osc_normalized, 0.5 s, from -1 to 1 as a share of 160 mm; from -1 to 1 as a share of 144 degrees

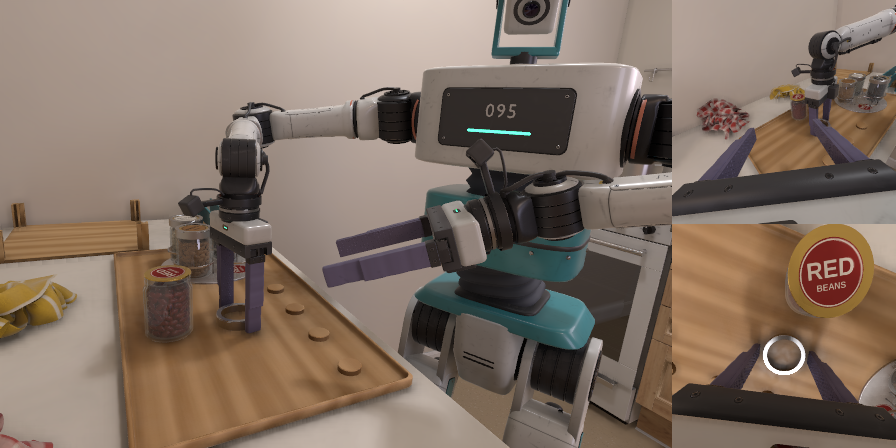R 418 -300 21, 0 0 -100, -22 -97 0, 87. L 436 -80 175, 47 -81 -34, -86 -50 0, 104. Base. Camera 854 227 348, -77 -59 -24, -62 79 6

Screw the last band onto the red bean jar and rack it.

[0.002, 0.000, -0.001, 0.000, 0.000, 0.000, 0.14, 0.000, 0.000, 0.000, 0.000, 0.000, 0.000, -0.63, 0.000, 0.000, 0.000]
